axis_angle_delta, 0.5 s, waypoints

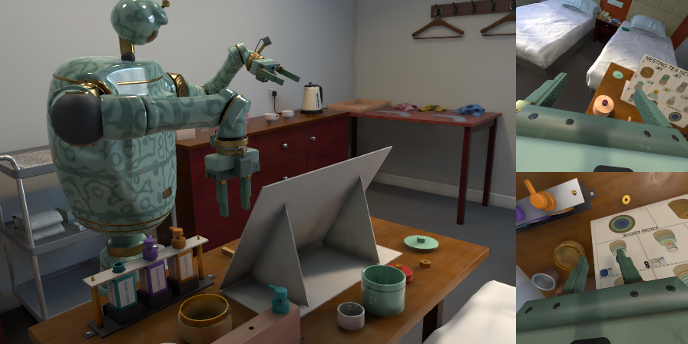R 452 -283 207, 0 0 -100, 56 83 0, 48. L 458 350 429, 88 -26 -40, -28 -96 0, 110. Base. Camera 732 -1150 534, -24 93 -27, 97 24 -4

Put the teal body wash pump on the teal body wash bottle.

right position: -0.1 0.0 0.0
left position: -0.1 0.0 0.0; rotation: 0.50 -0.84 0.21 0.1
base: 1.2 1.0 -0.9
